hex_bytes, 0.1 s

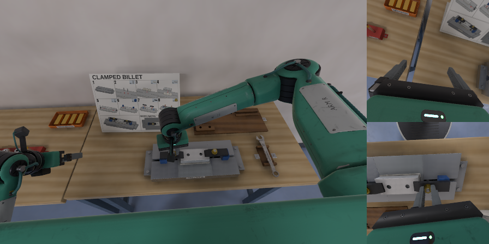R -39 589 296, 0 100 0, -98 0 -20, 16. L -452 539 250, -7 86 51, 99 0 13, 110. Base. Head -4 52. Camera 1542, 0 79 61, 100 0 0

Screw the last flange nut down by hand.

7FE7F88007FE7FFA9BFFF800800800800800800000800800800800800
